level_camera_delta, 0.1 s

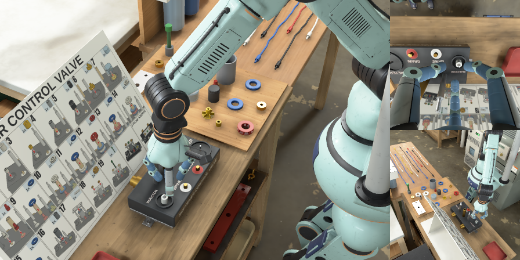R -51 946 784, -1 100 -1, -84 -1 -55, 39, tips 0 -27 146, 24 14 147, -23 13 146. Base. Camera 1067, 1 71 71, 100 -1 0

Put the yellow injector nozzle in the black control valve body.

R532480519501498500501t500499500i500500500m499500500
